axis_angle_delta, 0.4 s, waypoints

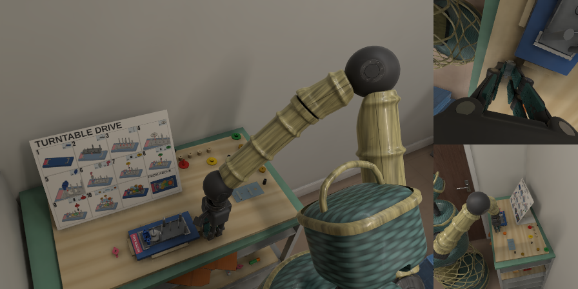R 465 64 38, -1 0 -100, 99 12 -1, 19. Camera -80 359 1059, 63 -32 -71, -37 -92 8

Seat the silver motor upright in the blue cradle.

position: 1.3 0.1 3.6; rotation: -0.01 -0.01 -1.00 14.8; gripper: 1.3
